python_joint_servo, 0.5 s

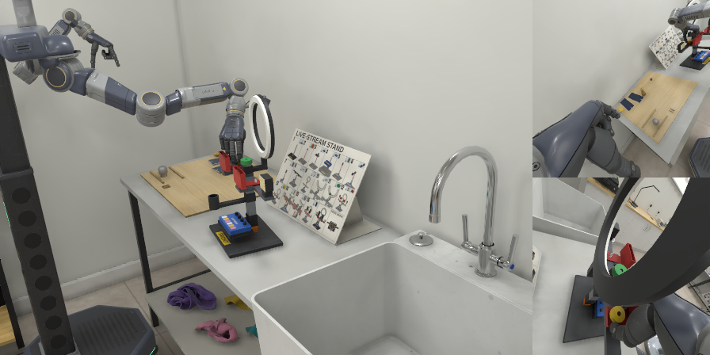R joints 38 68 -60 38 22 -110 119, 528 -500 245, 0 1 -100, -65 -76 0, 30, tips 14 24 124, 24 68 125, 7 70 125, -9 40 61, -21 40 55. L joints 92 80 -49 110 108 -96 0, 348 331 495, -8 -16 -98, -91 42 0, 62, tips 15 5 124, 15 -99 126, 6 -44 74, -10 -40 66, -21 -40 59. Torso joints 743. Base. Camera -224 -2049 828, 45 82 -36, 86 -50 -8
right.servo_j([0.657, 1.193, -1.044, 0.661, 0.385, -1.917, 2.076])
right.gripper.move(0.030)
right.move_thumb(0.014, 0.024, 0.124)
right.move_index(0.024, 0.068, 0.125)
right.move_middle(0.007, 0.070, 0.125)
right.move_ring(-0.009, 0.040, 0.061)
right.move_little(-0.021, 0.040, 0.055)
left.servo_j([1.610, 1.389, -0.847, 1.916, 1.884, -1.682, -0.004])
left.gripper.move(0.062)
left.move_thumb(0.015, 0.005, 0.124)
left.move_index(0.015, -0.099, 0.126)
left.move_middle(0.006, -0.044, 0.074)
left.move_ring(-0.010, -0.040, 0.066)
left.move_little(-0.021, -0.040, 0.059)
torso.move(0.743)
base.move(0.000, 0.000, 0.000)

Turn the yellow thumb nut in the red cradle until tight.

right.servo_j([0.895, 1.097, -1.204, 1.084, 0.344, -1.762, 1.709])
right.gripper.move(0.034)
right.move_thumb(0.014, 0.023, 0.124)
right.move_index(0.024, 0.071, 0.125)
right.move_middle(0.006, 0.072, 0.125)
right.move_ring(-0.009, 0.040, 0.063)
right.move_little(-0.020, 0.039, 0.058)
left.servo_j([1.612, 1.387, -0.848, 1.919, 1.883, -1.682, -0.005])
left.gripper.move(0.061)
left.move_middle(0.006, -0.043, 0.073)
torso.move(0.744)
